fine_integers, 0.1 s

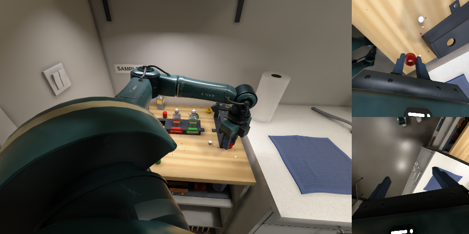R 401 -111 1239, 0 0 -100, 0 100 0, 110. L 452 322 971, 0 1 -100, 99 10 0, 29. Base. Head 60 38. Camera 73 75 1414, 40 68 -61, 87 -50 0
40142,-11125,123950,33,31414,27,11000,45207,32171,97125,-21011,-23285,-116,2857,0,0,0,10465,6584

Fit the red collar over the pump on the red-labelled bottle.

40163,-11121,123935,34,31410,22,11000,43817,36516,99153,-19231,-24708,-94,2570,-5,-2,1,10459,6584
